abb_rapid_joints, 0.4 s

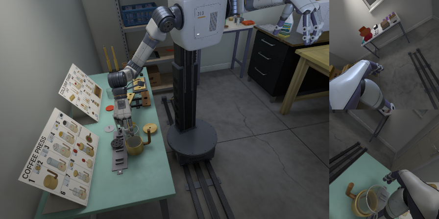R joints -24 29 48 113 46 -75 -10, 339 -560 168, 0 0 -100, 96 -26 0, 91, tips 15 -6 124, 24 100 125, 6 100 125, -10 40 63, -22 39 57. L joints 105 12 -74 80 66 -97 63, 610 -13 544, 0 0 -100, -100 0 0, 96, tips 15 12 123, 21 -106 124, 4 -106 125, -13 -107 122, -28 -104 102. Torso joints 780. Base. Camera 1015 -647 776, -72 29 -63, 43 90 -8
T_ROB_R: MoveAbsJ [-23.7,29.4,47.5,113.0,46.4,-75.1,-9.9], vmax, fine, tool0;
T_ROB_R: g_MoveTo 91.2;
T_ROB_R: Set_thumb [14.9,-6.4,124.5];
T_ROB_R: Set_index [23.7,99.6,125.4];
T_ROB_R: Set_middle [6.2,100.0,125.4];
T_ROB_R: Set_ring [-9.9,40.2,63.3];
T_ROB_R: Set_little [-21.7,39.1,57.0];
T_ROB_L: MoveAbsJ [104.5,12.2,-73.6,79.8,66.3,-96.5,63.0], vmax, fine, tool0;
T_ROB_L: g_MoveTo 96.0;
T_ROB_L: Set_thumb [15.1,12.0,123.1];
T_ROB_L: Set_index [21.1,-105.7,124.2];
T_ROB_L: Set_middle [4.0,-106.2,125.3];
T_ROB_L: Set_ring [-12.5,-106.9,121.6];
T_ROB_L: Set_little [-28.1,-104.4,102.2];
Set_torso [779.7];
Set_base [0.0,0.0,0.0];

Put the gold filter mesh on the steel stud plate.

T_ROB_R: g_MoveTo 78.0;
T_ROB_R: Set_thumb [14.9,-9.3,123.5];
T_ROB_R: Set_index [17.7,103.5,124.4];
T_ROB_R: Set_middle [5.2,57.7,109.4];
T_ROB_R: Set_ring [-9.9,40.2,65.3];
T_ROB_R: Set_little [-20.7,39.1,59.0];
Set_base [-0.2,0.0,0.0];
